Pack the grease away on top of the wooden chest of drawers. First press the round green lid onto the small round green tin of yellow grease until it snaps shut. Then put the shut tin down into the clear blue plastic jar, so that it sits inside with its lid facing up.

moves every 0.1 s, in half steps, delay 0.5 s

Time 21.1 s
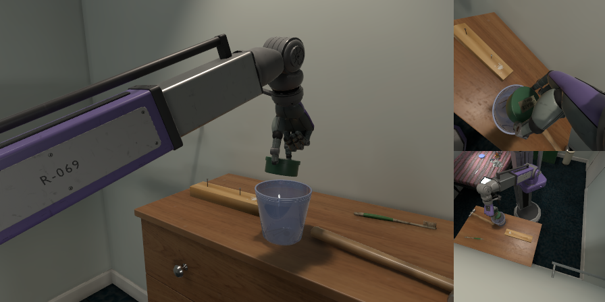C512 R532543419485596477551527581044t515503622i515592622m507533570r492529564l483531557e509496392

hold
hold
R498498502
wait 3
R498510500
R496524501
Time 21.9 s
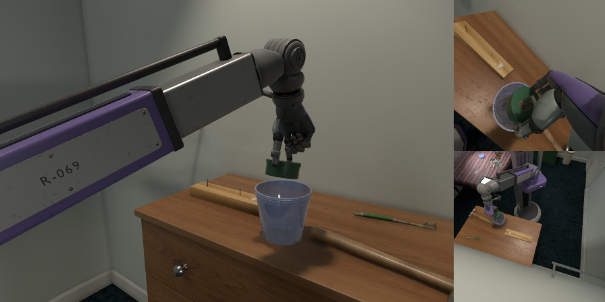C512 R532544418485596477551528581044t515503622i515592622m507533570r492529564l483531557e509496391

R496538501
R496546501
R496552501
R496554501
R498552500
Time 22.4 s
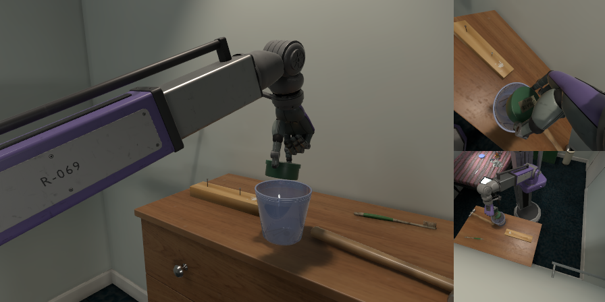C512 R532545418485596477551528581044t515503622i515592622m507533570r492529564l483531557e509497392

R498548498
R498542498
R498534500
R500524500
R500516500
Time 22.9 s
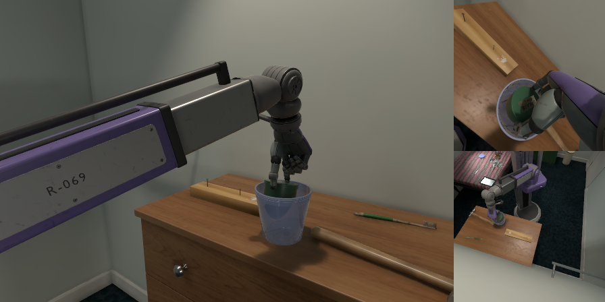C512 R531558419485596477551528581044t515503622i515592622m507533570r492529564l483531557e508507392

R498508500
hold
R498498500
Rt500520499
hold
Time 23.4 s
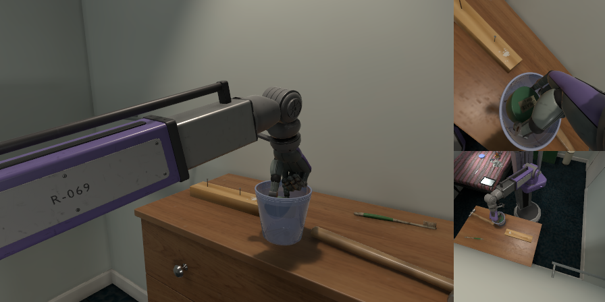C512 R531567419485596477551528581044t515503622i515592622m507533570r492529564l483531557e508516391

Rt500510500i501491501r500500499
Rt501500500i500501500r500500501l501500500
Rr499500500l499500500
Rt500499500r500500499l499500500
Ri500499500r500500499l501500500
Rl501500500
